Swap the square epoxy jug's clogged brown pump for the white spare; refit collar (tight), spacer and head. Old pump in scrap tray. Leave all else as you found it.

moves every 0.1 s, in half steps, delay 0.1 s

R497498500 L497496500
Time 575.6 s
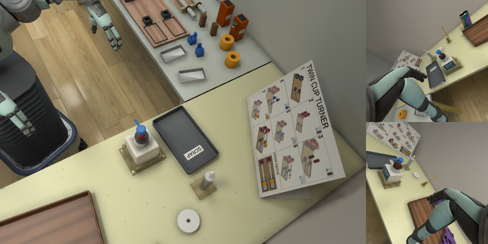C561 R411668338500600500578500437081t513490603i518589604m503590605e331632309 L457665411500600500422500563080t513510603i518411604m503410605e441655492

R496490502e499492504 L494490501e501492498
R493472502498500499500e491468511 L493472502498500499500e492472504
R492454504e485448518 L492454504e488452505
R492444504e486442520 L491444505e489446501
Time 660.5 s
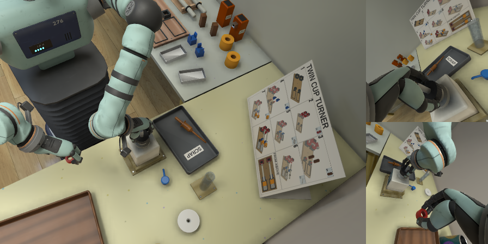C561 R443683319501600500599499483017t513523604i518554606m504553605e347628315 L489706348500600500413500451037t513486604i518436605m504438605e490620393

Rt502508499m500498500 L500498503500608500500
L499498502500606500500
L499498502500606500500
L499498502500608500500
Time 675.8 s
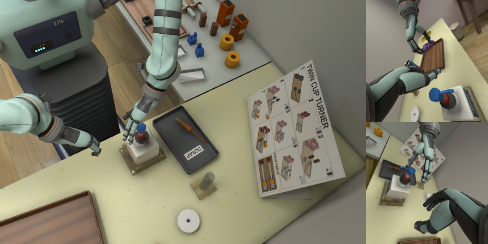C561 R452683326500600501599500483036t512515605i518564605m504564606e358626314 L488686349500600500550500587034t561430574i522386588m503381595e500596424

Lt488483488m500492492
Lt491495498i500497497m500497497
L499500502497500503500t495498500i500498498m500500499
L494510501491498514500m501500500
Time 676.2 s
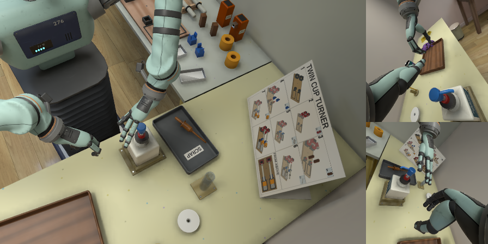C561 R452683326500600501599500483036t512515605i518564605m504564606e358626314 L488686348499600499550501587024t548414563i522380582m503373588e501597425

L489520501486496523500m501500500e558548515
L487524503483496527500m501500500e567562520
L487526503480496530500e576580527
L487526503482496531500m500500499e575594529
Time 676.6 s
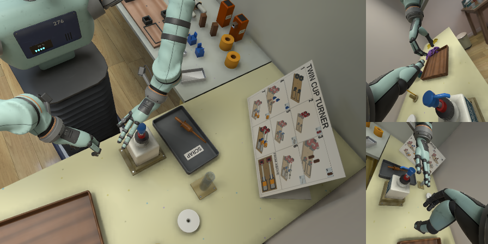C561 R453683326500600501599500483036t512515605i518564605m504564606e358626314 L485692348480597487545521587023t547413562i522380582m504374590e515610430

L486528501482496531500e568604528
L486528501480496530500m500500499e558608527
L487528503483496527500m500495494
L492532504487498518500
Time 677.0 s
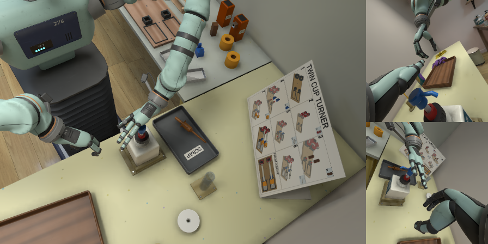C561 R453683326500600501599500483036t512515605i518564605m504564606e358626314 L482698347461588474536541584022t547413562i522380582m504376592e528631436

L494534501492500509500
L496530499496500505500
L497524500m500501500
L497524503
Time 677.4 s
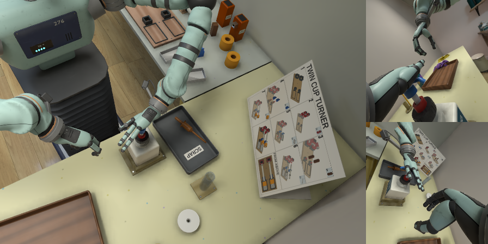C561 R452683326500600500599500483036t512515605i518564605m504564606e358626314 L481704347457585470534546582023t547413562i522380582m504374589e530641437

L497532500m500497496
L498536499
L498538499
hold
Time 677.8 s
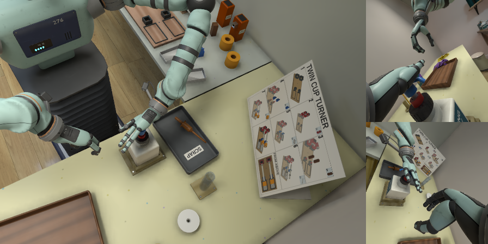C561 R452683326500600500599500483036t512515605i518564605m504564606e358626314 L481707347458586470535546582023t547413562i522380582m504374589e530643437

L501500498500500500500
Lt500499500
L498502499m500501500
hold
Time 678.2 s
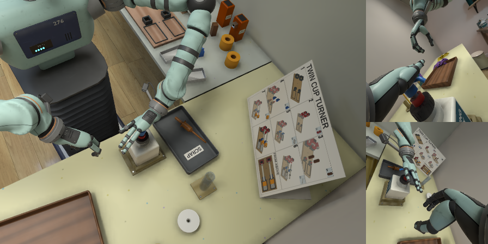C561 R453683325500600501599500483036t512515605i518564605m504564606e358626314 L482707346460586469535546582023t547413562i522380582m504374589e530643437

R497496503 Lm500497496
hold
L499500502
L499498502
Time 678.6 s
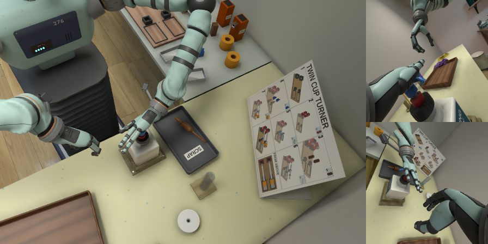C561 R452683326500600500599500483036t512515605i518564605m504564606e358626314 L482707347459586469535546582023t547412562i522380582m504374589e530643437

L499496502
L497482503
L499464504m500501500
L520452517m500498497
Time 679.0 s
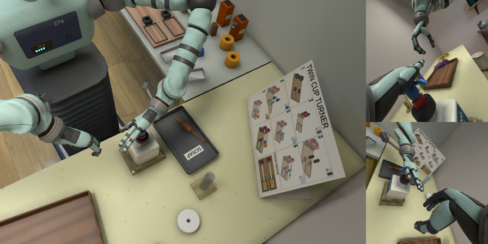C561 R453683325500600501599500483036t512515605i518564605m504564606e358626314 L482703347459586470535546582023t547412562i522380582m504374589e530640438

L547450534
L565456550
L576466556
L580472557
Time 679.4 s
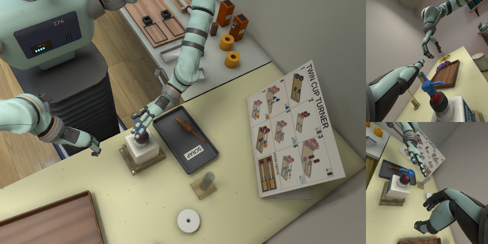C561 R452683326500600500599500483036t512515605i518564605m504564606e358626314 L495694356459586469535546581023t547412562i522380582m504374590e529629449

L579472555
L564476545
L546484533
L524490518
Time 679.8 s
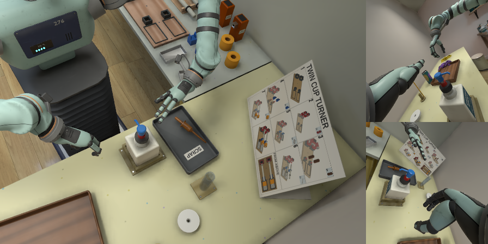C561 R453683326500600500599500483036t512515605i518564605m504564606e358626314 L509690366458585469535546581023t547412562i522380582m504374590e528626459

hold
hold
hold
hold
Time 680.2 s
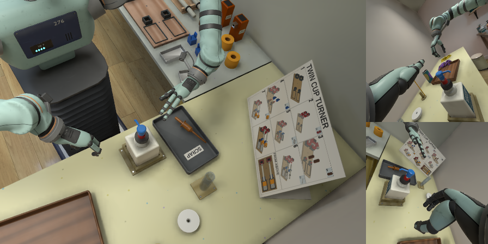C561 R453683326500600501599500483036t512515605i518564605m504564606e358626314 L511689367458586469535546582023t547412562i522380582m504374590e528626460

hold
hold
hold
hold
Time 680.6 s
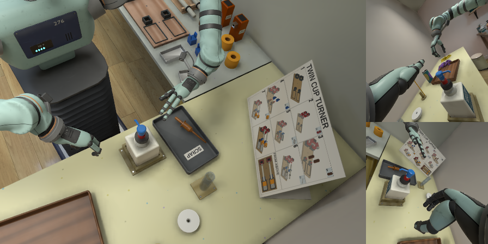C561 R453683326500600500599500483036t512515605i518564605m504564606e358626314 L511689367458586470535546582023t547412562i522380582m504374590e528626460

hold
hold
hold
hold
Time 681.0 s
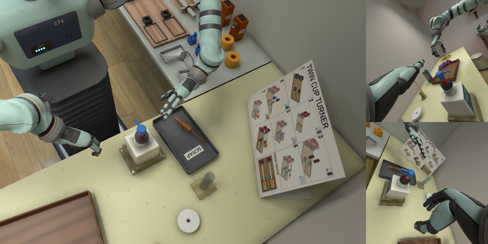C561 R453683326500600500599500483036t512515605i518564605m504564606e358626314 L511689367458586470535546582023t547412562i522380582m504374590e528626460

done
